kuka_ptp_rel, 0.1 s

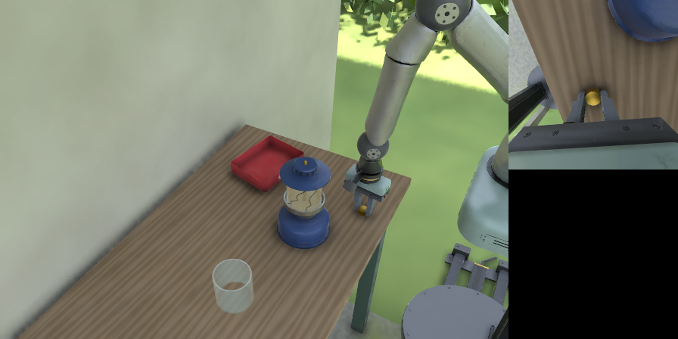R joints -26 42 -1 130 3 8 -60, 374 157 16, 0 0 -100, 99 -12 0, 25. Torso joints 580. Base. Camera 117 1059 940, 43 -63 -65, -85 -53 -5

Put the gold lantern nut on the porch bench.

PTP_REL {A1 -0.06, A2 -0.08, A3 -0.03, A4 0.08, A5 0.03, A6 -0.01, A7 0.05}
GRIP(45.9)
